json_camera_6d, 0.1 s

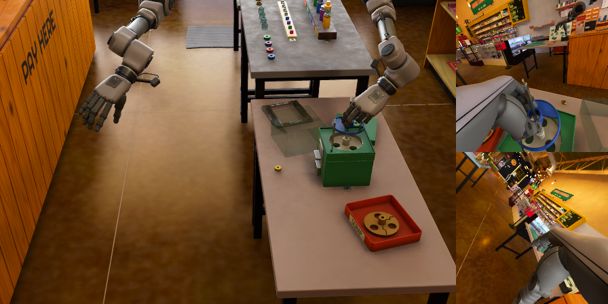R -352 -84 1661, -35 88 33, -35 21 -91, 96, tips 15 -12 123, 26 105 124, 5 106 125, -16 106 122, -40 102 103. L 381 -102 1803, -35 61 71, 67 -37 65, 24, tips 15 -28 124, 22 -67 126, 5 -67 125, -12 -43 56, -28 -40 51. Base. Camera 1179, -1 -81 -58
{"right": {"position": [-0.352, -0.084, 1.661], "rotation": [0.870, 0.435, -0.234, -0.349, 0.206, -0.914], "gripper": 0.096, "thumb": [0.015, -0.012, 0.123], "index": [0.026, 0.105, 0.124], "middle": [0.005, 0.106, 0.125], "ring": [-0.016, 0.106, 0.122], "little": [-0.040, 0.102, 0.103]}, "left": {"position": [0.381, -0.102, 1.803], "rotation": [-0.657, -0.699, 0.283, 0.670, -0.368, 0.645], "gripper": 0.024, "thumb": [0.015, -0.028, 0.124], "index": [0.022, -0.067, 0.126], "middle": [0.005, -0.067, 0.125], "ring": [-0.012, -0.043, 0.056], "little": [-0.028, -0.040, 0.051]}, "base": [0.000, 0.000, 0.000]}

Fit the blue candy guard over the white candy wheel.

{"right": {"position": [-0.352, -0.083, 1.661], "rotation": [0.870, 0.434, -0.234, -0.349, 0.206, -0.914], "gripper": 0.096, "thumb": [0.015, -0.012, 0.123], "index": [0.026, 0.105, 0.124], "middle": [0.005, 0.106, 0.125], "ring": [-0.016, 0.106, 0.122], "little": [-0.040, 0.102, 0.103]}, "left": {"position": [0.381, -0.069, 1.826], "rotation": [-0.659, -0.695, 0.287, 0.670, -0.369, 0.644], "gripper": 0.009, "thumb": [0.017, -0.044, 0.119], "index": [0.021, -0.058, 0.123], "middle": [0.005, -0.059, 0.122], "ring": [-0.012, -0.042, 0.056], "little": [-0.027, -0.040, 0.051]}, "base": [0.000, 0.000, 0.000]}
